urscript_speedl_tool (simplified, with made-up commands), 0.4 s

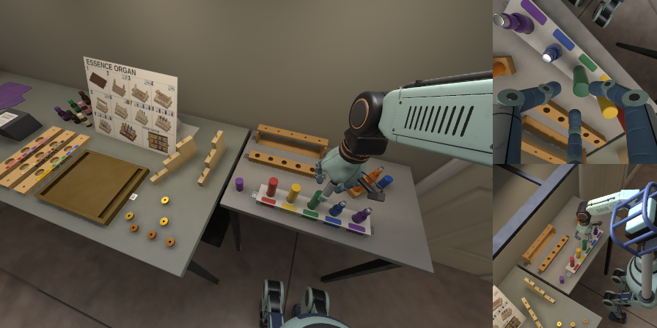R 223 450 247, -1 100 -1, -99 -1 11, 41, tips 0 -29 146, 25 14 146, -25 14 146. Base. Camera 594, 0 81 59, 100 0 0

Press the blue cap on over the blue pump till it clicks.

speedl(in_tool([-0.085, -0.187, -0.062, 0.02, -0.01, 0.00]), a=5)
rq_move(182)
set_thumb([0.000, 0.000, 0.000])
set_index([0.000, 0.000, 0.000])
set_middle([0.000, 0.000, 0.000])
set_base([0.000, 0.000, 0.000])
